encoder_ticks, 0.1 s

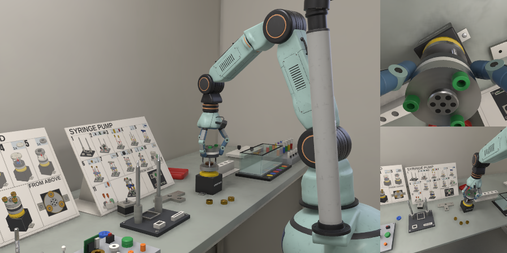R joints 14 10 111 2 52 -45, 410 -99 1053, 0 0 -100, 87 50 0, 64, tips 0 -41 146, 35 20 146, -35 20 146. Torso joints 290. Base. Camera -259 1156 1340, 51 -85 -13, -86 -52 1
2203,2160,3308,2070,2644,1538,64,0,-41,146,35,20,146,-35,20,146,290,0,0,2048

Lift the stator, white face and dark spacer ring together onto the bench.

2204,2147,3294,2070,2673,1539,50,0,-26,142,16,9,141,-16,9,141,290,0,0,2048
